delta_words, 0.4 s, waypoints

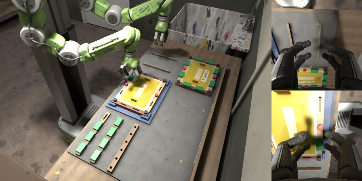R -26 728 797, -1 100 -2, -90 0 44, 38, tips 18 -27 146, 18 27 146, -18 27 146, -18 -26 146. L 161 683 1077, 0 100 0, 45 0 89, 30, tips 18 23 146, 18 -23 146, -18 -23 147, -18 23 147. Base. Camera 813, 0 72 69, 100 0 0

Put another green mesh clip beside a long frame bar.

R left 33 up 1 near 162 tipaway 1 open 1t500500500i500500500m500500500r500499500 L near 1 open 1t500501500i500499500m500500500r500500500 B500500500
